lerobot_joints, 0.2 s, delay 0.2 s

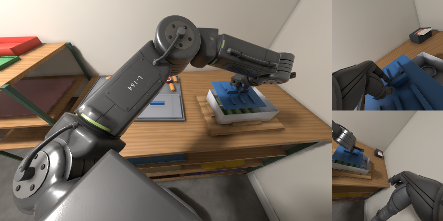R joints 15 132 17 109 -55 70 -153, 399 -318 389, 0 0 -100, 100 0 0, 81, tips 13 -10 103, 18 89 104, 3 90 105, -11 90 102, -24 88 86. L joints 114 -2 -119 67 79 -76 112, 644 -18 155, 19 -7 -98, -77 -63 -10, 1, tips 13 -29 104, 14 -47 106, 5 -38 53, -9 -35 47, -18 -35 43. Torso joints 625. Base. Head 33 48. Camera 119 40 473, 56 36 -75, 54 -84 0
{"right_j1.pos": 15.3, "right_j2.pos": 131.8, "right_j3.pos": 17.2, "right_j4.pos": 108.5, "right_j5.pos": -55.0, "right_j6.pos": 70.3, "right_j7.pos": -153.2, "right_grip.pos": 100, "right_thumb_x.pos": 12.5, "right_thumb_y.pos": -10.4, "right_thumb_z.pos": 103.3, "right_index_x.pos": 17.8, "right_index_y.pos": 89.0, "right_index_z.pos": 104.3, "right_middle_x.pos": 3.3, "right_middle_y.pos": 89.6, "right_middle_z.pos": 105.3, "right_ring_x.pos": -10.6, "right_ring_y.pos": 89.9, "right_ring_z.pos": 102.2, "right_little_x.pos": -23.7, "right_little_y.pos": 87.8, "right_little_z.pos": 85.8, "left_j1.pos": 114.0, "left_j2.pos": -1.7, "left_j3.pos": -118.6, "left_j4.pos": 67.4, "left_j5.pos": 79.2, "left_j6.pos": -76.4, "left_j7.pos": 112.0, "left_grip.pos": 1, "left_thumb_x.pos": 12.5, "left_thumb_y.pos": -29.1, "left_thumb_z.pos": 104.3, "left_index_x.pos": 13.5, "left_index_y.pos": -46.6, "left_index_z.pos": 105.5, "left_middle_x.pos": 5.1, "left_middle_y.pos": -38.2, "left_middle_z.pos": 52.6, "left_ring_x.pos": -8.9, "left_ring_y.pos": -35.3, "left_ring_z.pos": 46.9, "left_little_x.pos": -18.4, "left_little_y.pos": -35.2, "left_little_z.pos": 43.0, "t1.pos": 624.9, "forward.pos": 0.0, "left.pos": 0.0, "turn_left.pos": 0.0, "pan.pos": 32.8, "tilt.pos": 48.4}

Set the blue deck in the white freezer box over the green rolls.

{"right_j1.pos": 15.4, "right_j2.pos": 131.8, "right_j3.pos": 17.2, "right_j4.pos": 108.4, "right_j5.pos": -54.9, "right_j6.pos": 70.4, "right_j7.pos": -153.3, "right_grip.pos": 100, "right_thumb_x.pos": 12.5, "right_thumb_y.pos": -10.3, "right_thumb_z.pos": 103.3, "right_index_x.pos": 17.8, "right_index_y.pos": 89.0, "right_index_z.pos": 104.3, "right_middle_x.pos": 3.3, "right_middle_y.pos": 89.6, "right_middle_z.pos": 105.3, "right_ring_x.pos": -10.6, "right_ring_y.pos": 89.9, "right_ring_z.pos": 102.2, "right_little_x.pos": -23.7, "right_little_y.pos": 87.8, "right_little_z.pos": 85.8, "left_j1.pos": 109.3, "left_j2.pos": -2.2, "left_j3.pos": -114.7, "left_j4.pos": 65.3, "left_j5.pos": 73.2, "left_j6.pos": -77.1, "left_j7.pos": 110.9, "left_grip.pos": 0, "left_thumb_x.pos": 13.6, "left_thumb_y.pos": -41.6, "left_thumb_z.pos": 100.0, "left_index_x.pos": 15.5, "left_index_y.pos": -35.6, "left_index_z.pos": 101.5, "left_middle_x.pos": 5.1, "left_middle_y.pos": -38.2, "left_middle_z.pos": 52.4, "left_ring_x.pos": -9.0, "left_ring_y.pos": -35.5, "left_ring_z.pos": 46.6, "left_little_x.pos": -18.1, "left_little_y.pos": -35.2, "left_little_z.pos": 43.1, "t1.pos": 624.1, "forward.pos": 0.2, "left.pos": 0.0, "turn_left.pos": 0.0, "pan.pos": 32.8, "tilt.pos": 48.3}
